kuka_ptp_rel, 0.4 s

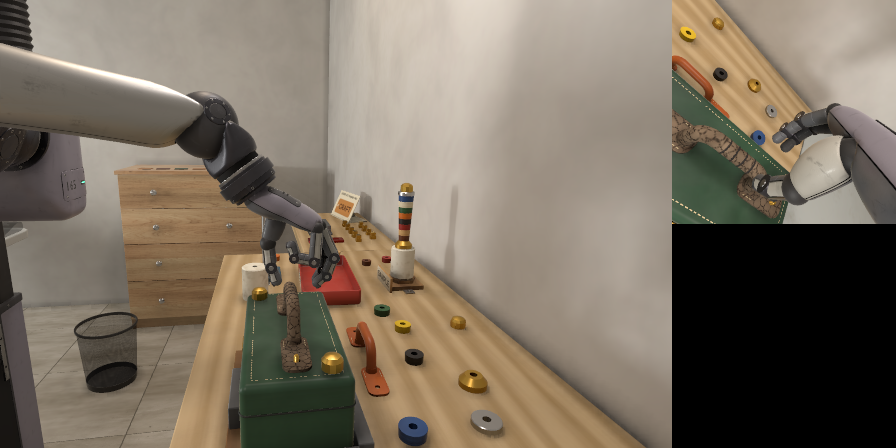R joints 155 77 21 115 73 52 -135, 489 -311 999, 0 0 -100, 100 -9 0, 36, tips 13 15 105, 20 63 105, 6 63 105, -9 34 55. Torso joints 792. Base. Camera 454 -783 1168, 17 96 -21, 99 -17 2

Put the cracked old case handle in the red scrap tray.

PTP_REL {A1 -5.95, A2 0.73, A3 1.97, A4 0.62, A5 -3.51, A6 -3.31, A7 0.09}
GRIP(35.6)
